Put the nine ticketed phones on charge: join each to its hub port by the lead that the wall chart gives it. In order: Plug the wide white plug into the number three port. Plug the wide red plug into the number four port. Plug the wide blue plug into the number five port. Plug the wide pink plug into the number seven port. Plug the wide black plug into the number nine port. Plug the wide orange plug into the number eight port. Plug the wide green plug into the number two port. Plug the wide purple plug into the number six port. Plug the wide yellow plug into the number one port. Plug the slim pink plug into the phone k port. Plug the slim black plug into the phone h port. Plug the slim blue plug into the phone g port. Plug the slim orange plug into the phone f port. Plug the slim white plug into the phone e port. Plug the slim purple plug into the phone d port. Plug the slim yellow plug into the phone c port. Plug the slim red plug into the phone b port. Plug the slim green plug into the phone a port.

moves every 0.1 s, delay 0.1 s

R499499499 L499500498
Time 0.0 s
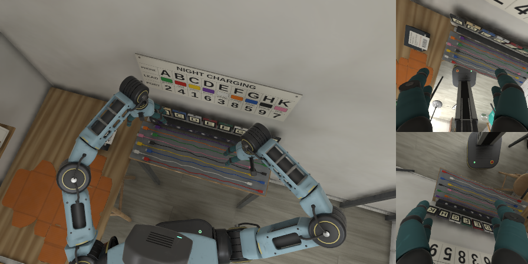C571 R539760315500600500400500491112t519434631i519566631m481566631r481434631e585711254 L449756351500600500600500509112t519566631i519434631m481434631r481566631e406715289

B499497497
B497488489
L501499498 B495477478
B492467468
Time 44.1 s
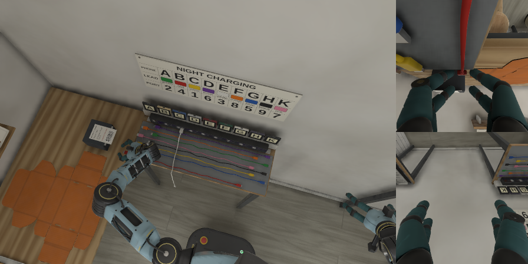C571 R636749271516582555404500527112t519434631i519566631m481566631r481434631e655758194 L410840342431569521471500404023t518519631i519480631m481480631r481520631e420756276

Lt500495500i500505500m500505500r500496500
Lt500495500i500505500m500505500r500496500
Lt500495500i500505500m500505500r500496500
Lt500501500i500499500m500505500r500496500
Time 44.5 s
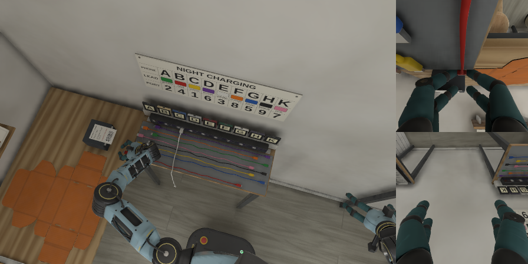C571 R636749271516582555404500527112t519434631i519566631m481566631r481434631e655758194 L410840342431569521471500404014t518514631i519484631m481486631r481516631e420756276

Lt500501499i500500499m500505500r500496500
Lm500505500r500496500
Lm500505500r500496501
Lm500505500r500496500
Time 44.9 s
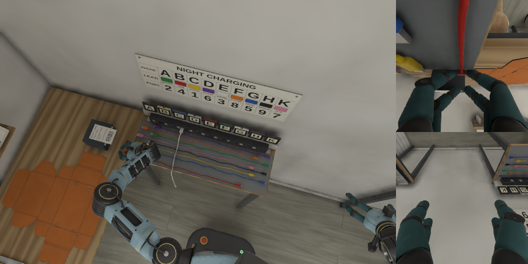C571 R636749271516582555404500527112t519434631i519566631m481566631r481434631e655758194 L410840342431569521471500404015t518515631i519484631m481491631r481511631e420756276

Lt500501500m500504500r500495500
Lr500494500
Lt500492497i500513495m500513493r500487494
Lt500483493i500525488m500525484r500476485
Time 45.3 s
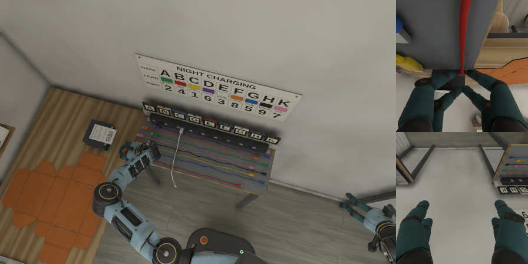C571 R636749271516582555404500527112t519434631i519566631m481566631r481434631e655758194 L410840342431569521471500404016t518516631i519484631m481494632r481508632e420756276

Lt500485494i500522490m500523486r500478487
Lt500487495i500520491m500520488r500481488
Lm500521488r500480489
Li500521490m500521487r500480488
Lt500487494m500522486r500479487
Lt500486494i500522489m500523486r500478487
Li500523488r500478486
Lt500485494i500524488m500524485r500477486
Lt500485493r500476485
Lt500484493i500525487m500525484
Li500526486m500526483r500475484
hold
Lt500483492i500527485m500527482r500474483
hold
Li500528485m500528481r500473482
Lt500482491i500529484m500528480r500472481
L500497499t500481491i500530483m500529479r500471480
L499494499t500481490i500530482m500530478
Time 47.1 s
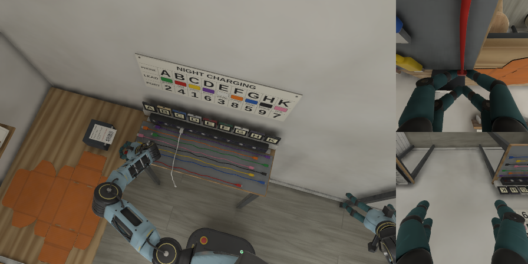C571 R636749271516582555404500527112t519434631i519566631m481566631r481434631e655758194 L410840342431569521471500404010t518513630i519487630m481496630r481506630e420756276

L498486500500501500500t500480490i500531482r500470479
L497477500500502500500i500531481m500531477r500470478
L496466500500504500500i500532481r500469478
L495456500500508500500t500479489i500532480m500532476r500469477
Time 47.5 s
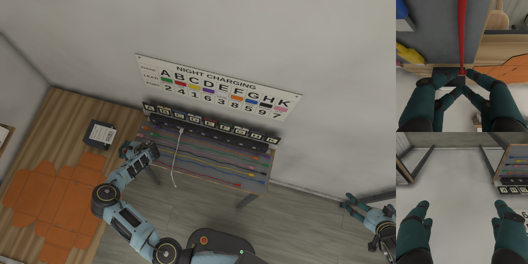C571 R636749271516582555404500527112t519434631i519566631m481566631r481434631e655758194 L409837343431569522470500404010t518513630i519487630m481496630r481506630e418755274

L494448501501512501500i500533479m500533475r500468476
L494442501501517501500
L494438501501520501500
L494437501500523501500
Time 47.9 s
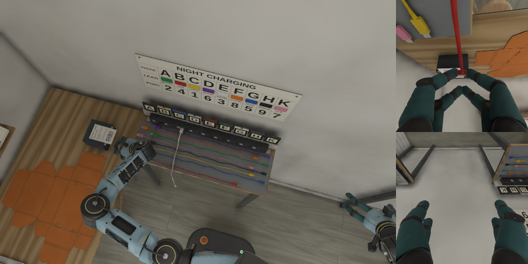C571 R636749271516582555404500527112t519434631i519566631m481566631r481434631e655758194 L408821343434569530459501409010t518513630i519487630m481496630r481506630e412752264

L494436501500524501500
L494435501501525501500
L495435501501525501500e492507461
L497434501502525502500
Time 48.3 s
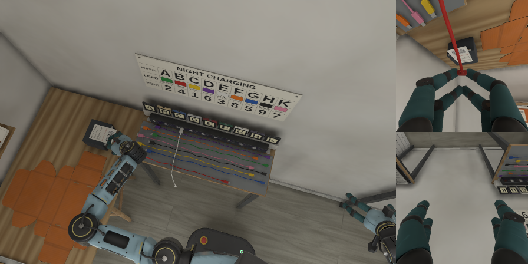C571 R636749271516582555404500527112t519434631i519566631m481566631r481434631e655758194 L406802344444569545437501422009t518513630i519487630m481496630r481506630e407752250

L499434501502525502500
L500434502502525501500
L502432503503525501500
L503431503504525501500
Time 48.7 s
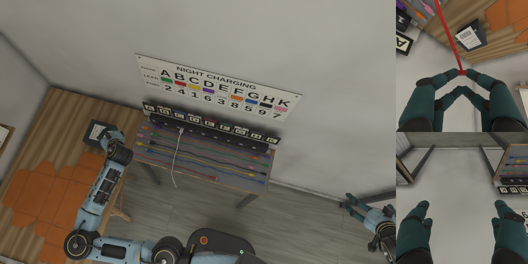C571 R636749271516582555404500527112t519434631i519566631m481566631r481434631e655758194 L406781345458568560419501442009t518513630i519487630m481496630r481506630e405754241

L505430503505525501500e500502499
L506430503505525501500e501502508
L508430503505525501500e501497513
L509430503504525501500e502493519
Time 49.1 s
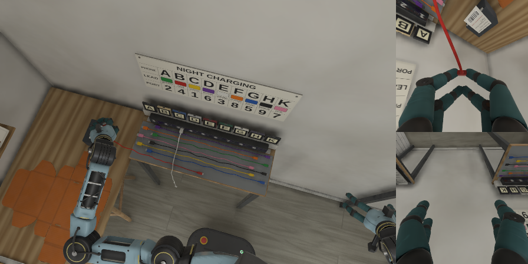C571 R636749271516582555404500527112t519434631i519566631m481566631r481434631e655758194 L408759347476565572406502466009t518512630i519487630m481496630r481506630e405754240

L512430502504525501500
L514430501505525501500
L516431500505524501500
L519431499505524501500
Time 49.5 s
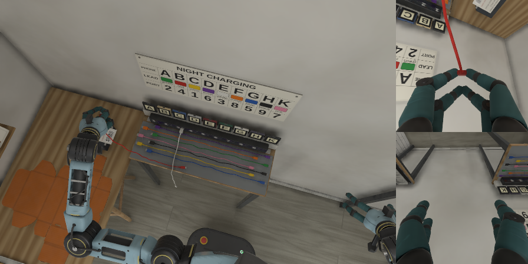C571 R636749271516582555404500527112t519434631i519566631m481566631r481434631e655758194 L412737348496562578400502493009t518512630i519487630m481496630r481506630e406751247

L522432495504522501500
L525435491502519501500
L529441485500515501500
L534448479498511501500
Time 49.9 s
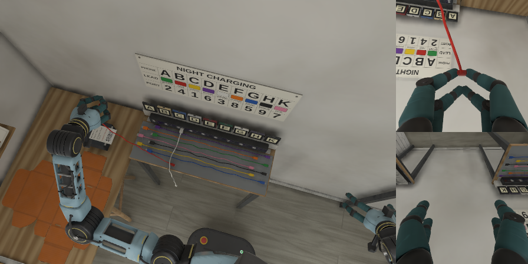C571 R636749271516582555404500527112t519434631i519566631m481566631r481434631e655758194 L418716348515559579402501518009t518512630i519487630m481496630r481506630e409743257

L539459475496507502500
L543470473494503502500
L548481474493501502500
L552490475492500502500e511481511
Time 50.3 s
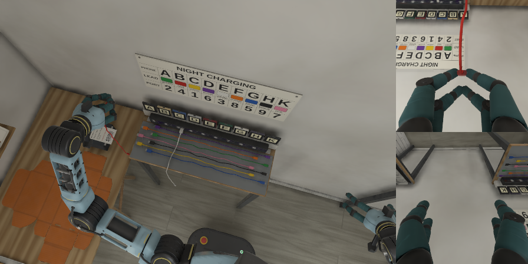C571 R636749271516582555404500527112t519434631i519566631m481566631r481434631e655758194 L430701341522562575404500528009t518512630i519487630m481496630r481506630e414735264

L556496477491500503500e511483509
L558499477491500503500
L558501478491500503500
L557501478491500502500
